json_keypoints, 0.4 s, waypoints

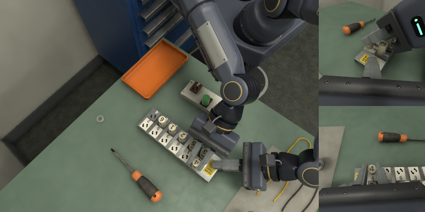R 539 352 65, 67 16 -72, 24 -97 1, 20. L 496 389 36, 58 -66 -47, -75 -66 -1, 0. Camera 671 431 737, -22 -36 -91, -77 63 -7
{"right": {"points": [457.9, 332.2, 151.6, 533.9, 370.8, 64.9, 543.5, 332.4, 65.1]}, "left": {"points": [426.0, 468.5, 93.2, 488.3, 382.6, 36.2, 503.3, 395.8, 36.3]}}

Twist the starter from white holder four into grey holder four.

{"right": {"points": [469.1, 306.7, 151.5, 533.9, 359.8, 65.0, 544.6, 342.9, 65.0]}, "left": {"points": [425.4, 467.7, 87.1, 486.8, 382.9, 27.6, 501.9, 396.2, 27.6]}}
